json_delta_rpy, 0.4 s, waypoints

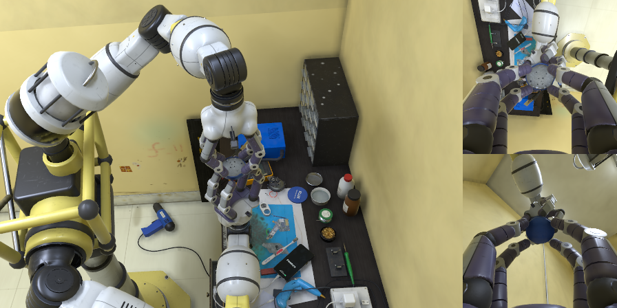R 561 -121 480, 0 0 100, -85 -53 0, 51, tips 29 -38 235, 29 38 235, -29 38 235, -29 -38 234. L 561 -119 532, 0 -2 -100, -100 10 0, 35, tips 30 29 233, 29 -32 234, -29 -31 233, -29 33 234. Camera 437 -926 1488, 10 66 -75, 98 -21 -6

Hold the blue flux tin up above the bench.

{"right": {"position": {"x": 0.0, "y": 0.1, "z": 0.0}, "grip": 0.19, "thumb": {"thumb_x": 0.0, "thumb_y": 6.7, "thumb_z": -1.8}, "index": {"index_x": 0.0, "index_y": -7.9, "index_z": -1.7}, "middle": {"middle_x": 0.0, "middle_y": -7.5, "middle_z": -1.8}, "ring": {"ring_x": 0.0, "ring_y": 7.5, "ring_z": -1.8}}, "left": {"position": {"x": -0.1, "y": 0.1, "z": -0.7}, "grip": 0.10, "thumb": {"thumb_x": -0.3, "thumb_y": -5.5, "thumb_z": -1.7}, "index": {"index_x": 0.0, "index_y": 13.0, "index_z": -4.1}, "middle": {"middle_x": 0.0, "middle_y": 10.4, "middle_z": -3.6}, "ring": {"ring_x": 0.0, "ring_y": -14.8, "ring_z": -4.9}}}
